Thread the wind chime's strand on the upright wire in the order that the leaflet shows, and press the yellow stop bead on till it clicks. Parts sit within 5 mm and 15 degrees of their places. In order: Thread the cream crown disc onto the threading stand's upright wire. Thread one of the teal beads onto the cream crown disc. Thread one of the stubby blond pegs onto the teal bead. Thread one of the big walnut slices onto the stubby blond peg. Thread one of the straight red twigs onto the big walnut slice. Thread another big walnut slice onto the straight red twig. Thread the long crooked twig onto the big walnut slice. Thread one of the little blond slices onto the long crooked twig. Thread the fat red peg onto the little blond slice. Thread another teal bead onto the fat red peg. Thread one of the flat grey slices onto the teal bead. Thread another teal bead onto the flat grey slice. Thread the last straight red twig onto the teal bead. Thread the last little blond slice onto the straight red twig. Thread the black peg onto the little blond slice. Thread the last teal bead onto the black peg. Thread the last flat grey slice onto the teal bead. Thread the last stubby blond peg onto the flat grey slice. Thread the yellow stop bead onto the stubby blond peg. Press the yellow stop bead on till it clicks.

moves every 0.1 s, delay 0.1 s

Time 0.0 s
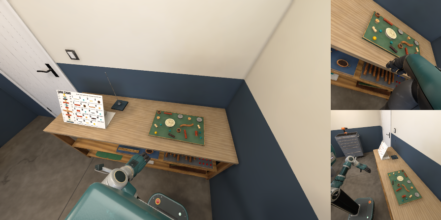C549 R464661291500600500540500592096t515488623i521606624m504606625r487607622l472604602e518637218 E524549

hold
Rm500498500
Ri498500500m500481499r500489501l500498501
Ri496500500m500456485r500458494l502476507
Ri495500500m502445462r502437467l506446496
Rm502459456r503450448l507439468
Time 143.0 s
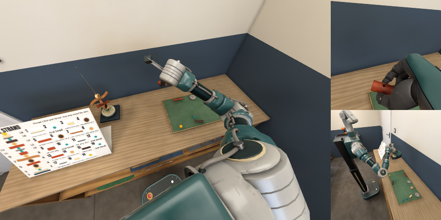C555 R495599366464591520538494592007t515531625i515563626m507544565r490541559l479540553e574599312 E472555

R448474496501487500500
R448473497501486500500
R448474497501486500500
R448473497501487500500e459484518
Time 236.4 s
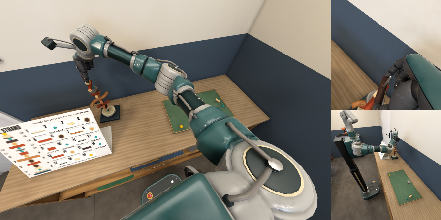C555 R401586362474594479434499575037t515511624i515582626m507544567r490541560l479540554e505567330 E472555

R499500498t500497500i500502500
Rt500496500i500503500
Ri500504500m500499503r500500502l500500502
Rm500499505r500500503l500499503
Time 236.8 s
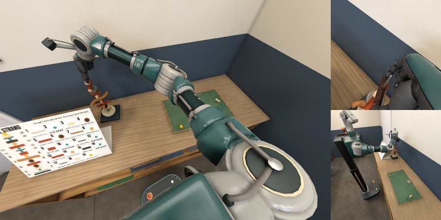C555 R400586362474594479434499575041t515508624i515584626m507544567r490541560l479540554e505568330 E472555

R501499500m500500505r500500503l500498503
R512495508m500500504r500500502l501499503
R525491519r500500502
R539489522500504500500r500500502
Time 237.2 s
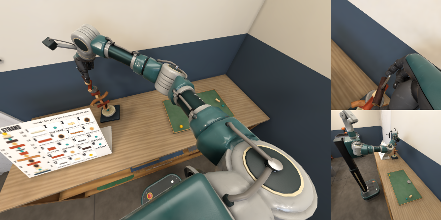C555 R402586363474594478434499575044t515506624i515587626m507544573r490541563l478539558e507568330 E472555

R546491518500509500500t500503500m500500501r500499502l500500501
R541505503500514500500t500508500i501494500
R531522490500517500500t500512500i501490500e533517503
R526530485500518500500t500512500i500490500
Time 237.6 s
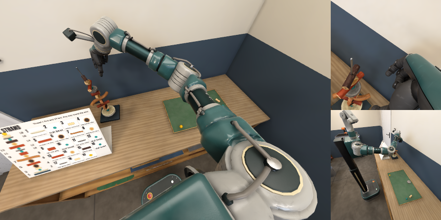C555 R418583370471594482443498582041t515509624i515586626m507543574r490540566l479539559e520570333 E472555

R530525490500518500500t500510500i500489500
R540520496500519500500t500508500i500487500
R549517499500520500500t500508500i500494500
R553516500500520500500t500502500i500494499
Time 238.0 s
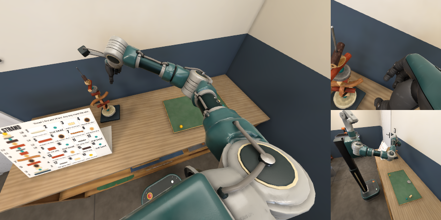C555 R431594367467594490467498594020t515522624i515571626m507543574r490540566l479539560e534577333 E472555

R553516500500520499500t500503500
R553517500500520499500t500500499i500496499e539507492
R553517500500520500500t500503499i500495499m500500497r500501498l500501498e539506490
R554516501500521500500t500499500i500501500m499500500r500500501l501500500e538504489
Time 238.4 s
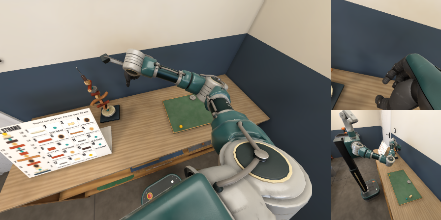C555 R453601368465594500495498600013t515526624i515565625m507543574r490540566l479539560e550582331 E472555

R553516501500521500500t500503500i500499500m500500499r500500499l501500500e536504488
R553516501500520500500t500504500i500499500m500500498r500500498l500500498e534502487
R552516500500520500500m500500497r500500497l500500497e533503485
R552516500500520499500t500499500i500502500m500500502r500500502l500500501e532500485
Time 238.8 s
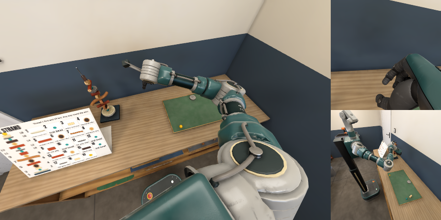C555 R475608370465593511524498597010t515529624i516564625m506543572r490540564l479539558e565584326 E472555

R552517500499521499500t500498501i500503501m500500502r500500502l500500502e531497485
R553516501500521500500m500500502r500500502
R553516501500520500500m500500501r500500501l500500501
R553516501500520500500
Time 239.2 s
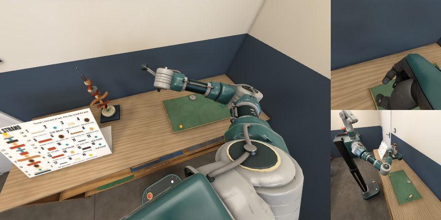C555 R496615371469593520551498586011t515528624i516566625m506543573r490540565l478539559e578583319 E472555

R552515501500521500500
R552515501500521500500
R552516501500521500500
R552516501500520500500
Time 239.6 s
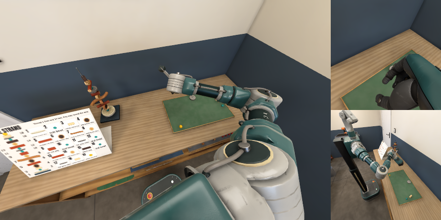C555 R518621372476593528573499568011t515528625i516566626m507543574r490540566l478539560e589581312 E472555

R552516501500520500500e519485487
R552516501500521499500e518485488
R552516501500521499500
R552515501501521500500
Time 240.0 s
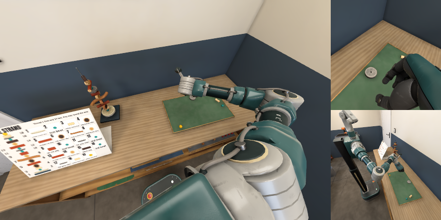C555 R540628373484593534590499544011t515528625i516566626m507543574r490540566l478539560e596575307 E472555

R552515502501520500500
R552515501500520500500
R552515501500521500500
R552515502500521500500
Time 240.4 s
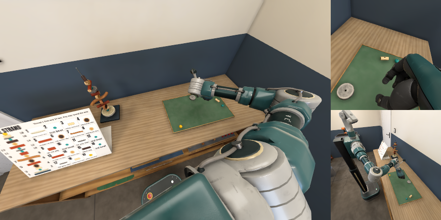C555 R561635375494593537599500517011t515528625i516566626m507543574r490540566l478539560e601571303 E472555

R552516502500521500500
R552515502500520500500
R552515501501520500500
R551515501501520500500
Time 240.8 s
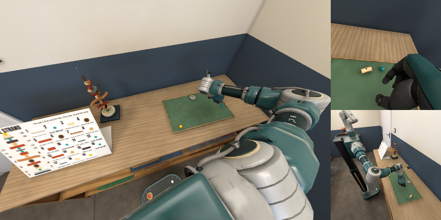C555 R583642376504593537599500487011t515528625i516566626m507543574r490540566l478539560e603569301 E472555

R549516501500520500500
R540521501500516500500
R529526501500512500500
R515529499e490518506
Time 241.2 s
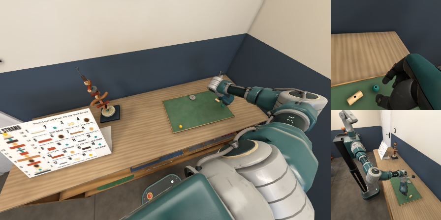C555 R603650377513593535592501462011t515528625i516566626m507543574r490540566l478539560e602572301 E472555

R504528499e490516506
R499518498
hold
hold
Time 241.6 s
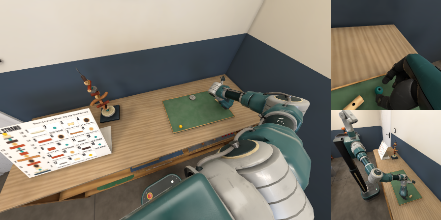C555 R607661377515593534590501457011t515528625i516566626m507543574r490540566l478539560e599578302 E472555

R500499499
hold
hold
R500500500
R501502500
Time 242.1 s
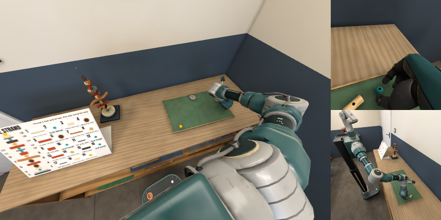C555 R607661378515593534590501457011t515528625i516566626m507543574r490540566l478539560e599578302 E472555

R502504501
R503505501
R501505500
R501505499
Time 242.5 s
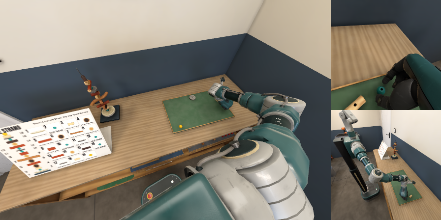C555 R608663378515593534590501457011t515528625i516566626m507543574r490540566l478539560e598579303 E472555

R500505499
R500505499
R499505499
R500505499
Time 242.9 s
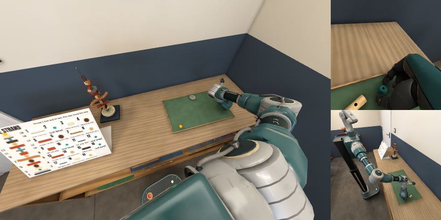C555 R608665379515593534590501457011t515528625i516566626m507543574r490540566l478539560e597581303 E472555

R500499499
hold
R500499499
hold
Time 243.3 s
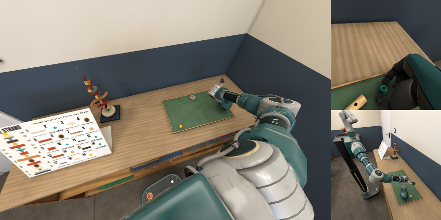C555 R609665379515593534590501457011t516528625i516566626m507543574r490540566l478539560e597581303 E472555

hold
Rt499499500
Rt499502500i499498500
Rt499506500i500495500
Ri500494500
Rt500506500i501494500
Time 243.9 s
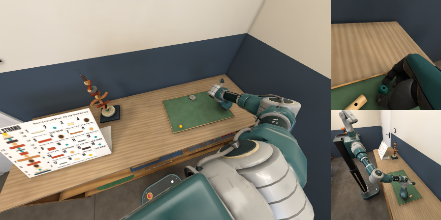C555 R608665379515593534590501457009t516529625i515564626m507543574r490540566l478539560e597581303 E472555

Rt499502499i500498499
Rt500504498i501496498m500500499r500500499l501500499
Rm500500498r500500498l501500498
Rt500506499m500500497r500500497
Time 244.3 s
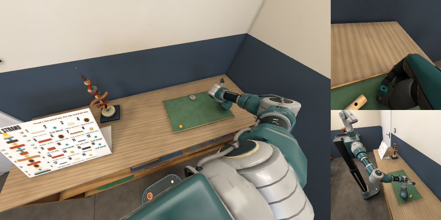C555 R609665379515593534590501457006t515531625i516561625m507543574r490540566l479539560e597581303 E472555

Ri500496500l500501498
hold
hold
R499482498
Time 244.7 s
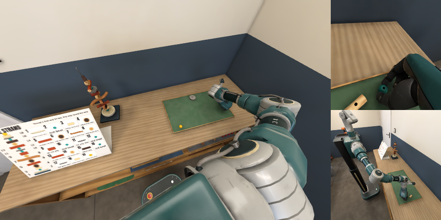C555 R608665379515593534590501457005t515532625i515561626m507543571r490540563l479540557e597581303 E472555

R496466498
R487461498501496500500
R475468497500491500500
R463473496500485500500
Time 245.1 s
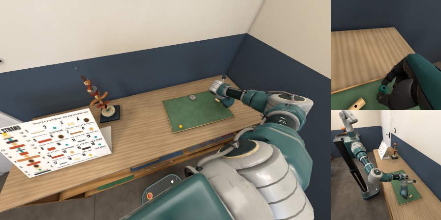C555 R606655378515593535591501458005t515533625i515561626m507543571r490540563l479540557e600575302 E472555

R454474495500482500500
R449475494500481500500
R449474495500481500500
R449475495500481500500
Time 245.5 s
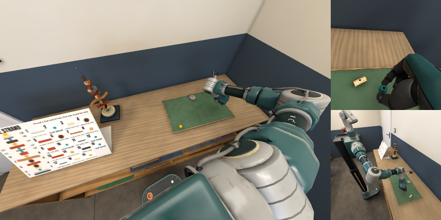C555 R589644377507593537598501481005t515533625i515561626m507543571r490540563l479540557e603569300 E472555

R449475495500481500500
R449475495500480500500
R449475495500480500500
R448475495500481500500t502504499m500500499r500501499
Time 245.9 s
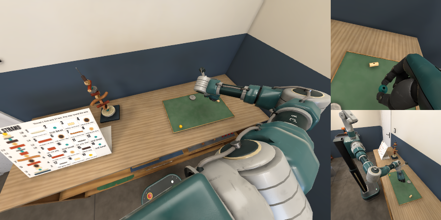C555 R568634375497592538600500508005t515533625i515561626m507543571r490540563l479540557e603569301 E472555

R448475495500481500500
R449475495500481500500e491505510
R449475495500480500500
R449475495500480500500
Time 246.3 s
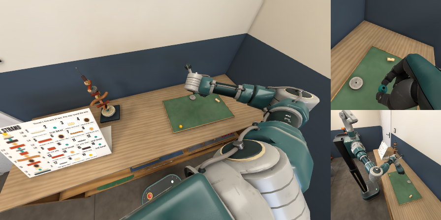C555 R547624373487593536594500534005t516532625i515561626m507543570r490541562l479540557e599572305 E472555

R448475496499481500500
R449475496499481500500
R448475495500481501500
R449475495500480501500
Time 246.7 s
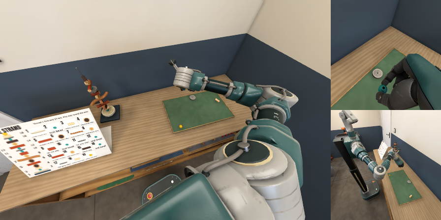C555 R526614372479593530581500559005t516532625i515561626m507543570r490541562l479540557e592576311 E472555

R448474495500480500500e474504519
R448474496500481500500e472502520
R448475495500481500500t500504499e471501519
R449475495500481501500e471502517
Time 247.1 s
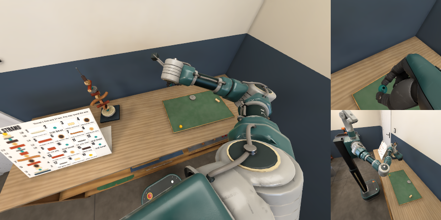C555 R505604370471593523562500578005t516532625i515561626m507543570r490541562l479540557e581579319 E472555

R449475495500480501500e469499517
R448474496500480500500e467497517
R448474496500481500500e466493517
R448474495500481500500
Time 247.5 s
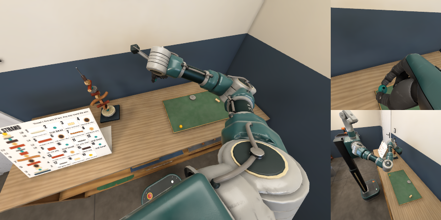C555 R484594368466593514538500592005t516532625i515561626m507543570r490541562l479540557e567579326 E472555

R448475495500481501500
R448475495501480501500
R448475495501481501500
R448474495500481500500
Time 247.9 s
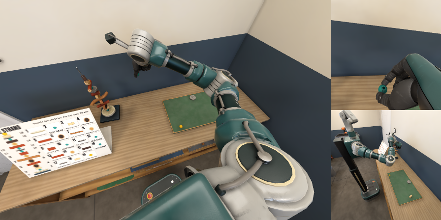C555 R463583366464593504512500599005t516532625i515561626m507543570r490541562l479540557e552575332 E472555

R448474496500481500500
R448475496500481500500
R448475495500481501500e462481503
R449475495500481501500
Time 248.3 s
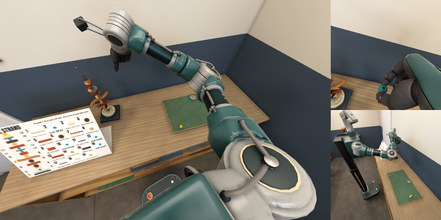C555 R442573364465593494485500599005t516532625i515561626m507543570r490541562l479540557e535570335 E472555

R450476495500481501500
R454481496500482501500t499504499i501495498
R456488496501483501500
R454497496501484501500
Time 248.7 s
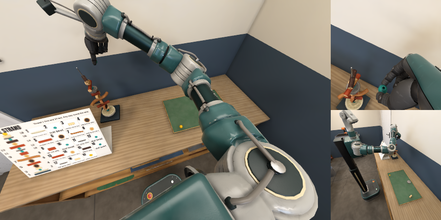C555 R422564362467593484459501591005t516532625i515561626m507543570r490541562l479540557e519562335 E472555

R450505496500485500500
R458512496500489500500
R471514497501494501500
R488510498501498501500
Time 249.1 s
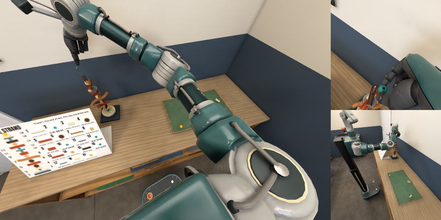C555 R404565361472593478440501580005t515532625i516561625m507543570r490541562l479540557e504558330 E472555

hold
hold
hold
R499500498500500500500
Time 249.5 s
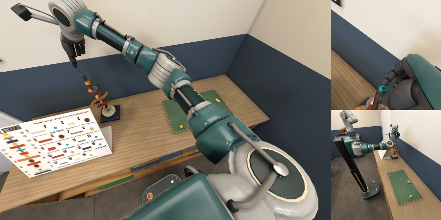C555 R400568361471593478439500579005t515532625i516561625m507543570r490541562l479540557e501559329 E472555

R499502499501500498500
R499503499501500496500t501505499
R499504499501500496500
R499505499
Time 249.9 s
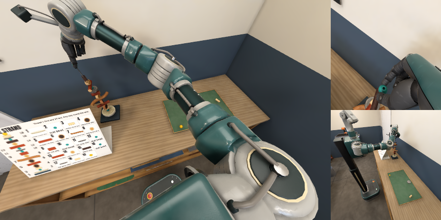C555 R400568361474594478439501579005t515532625i516561625m507543570r490541562l479540557e501558329 E472555

R499506499
R500506498
R500505498
R500505498
